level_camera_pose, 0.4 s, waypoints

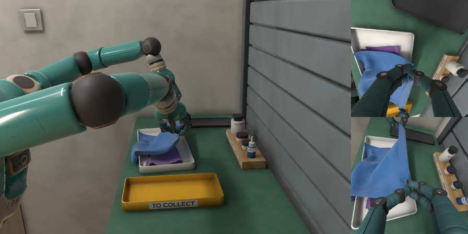R 0 365 985, 22 73 64, 96 -27 -1, 0, tips 0 -5 143, 12 6 145, -12 5 145. L -23 355 1193, 30 94 -16, 95 -27 17, 0, tips 0 6 146, 12 -2 147, -12 -5 147. Base. Camera 477, -1 31 95, 100 3 0
R500591496522573564596473499000t500500500i500500500m500500500 L494589548530594484595473517000t500500500i500500500m500500500 B500500500

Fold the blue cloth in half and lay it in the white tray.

R493584496520574564597474499000t500508496i500491496m500493497 L487581547528595484595475516000t500483491i500515493m500513494
